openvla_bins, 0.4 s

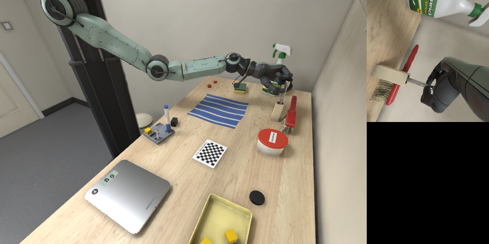R 432 -129 692, 41 76 -50, 91 -35 21, 0, tips 24 41 129, 25 65 131, 8 54 76, -13 52 68. Camera 491, -5 -79 -61

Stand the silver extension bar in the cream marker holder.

129 151 145 128 128 128 0 128 128 128 128 128 128 128 128 128 128 128 128
